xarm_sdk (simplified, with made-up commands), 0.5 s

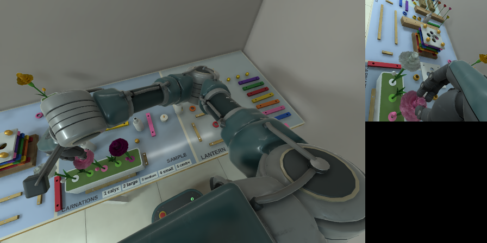R 345 174 223, 0 6 -100, 57 82 5, 12, tips 15 32 125, 24 59 126, 6 59 125, -10 41 62, -22 40 56. Base. Head -26 60. Camera 113 -30 618, 45 -21 -87, -43 -90 0
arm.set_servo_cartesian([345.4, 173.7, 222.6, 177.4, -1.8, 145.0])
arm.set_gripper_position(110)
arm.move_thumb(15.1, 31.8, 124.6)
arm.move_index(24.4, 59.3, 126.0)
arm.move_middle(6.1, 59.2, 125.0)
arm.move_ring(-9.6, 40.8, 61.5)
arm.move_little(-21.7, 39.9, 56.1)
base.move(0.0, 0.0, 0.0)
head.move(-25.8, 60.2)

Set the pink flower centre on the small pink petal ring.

arm.set_servo_cartesian([345.4, 173.1, 220.6, 177.4, -1.8, 145.0])
arm.set_gripper_position(147)
arm.move_thumb(15.1, 30.2, 124.6)
arm.move_index(24.4, 60.9, 126.0)
arm.move_middle(6.1, 61.7, 125.2)
arm.move_ring(-9.6, 40.9, 61.3)
arm.move_little(-21.5, 39.9, 56.1)
base.move(0.0, 0.1, 0.0)
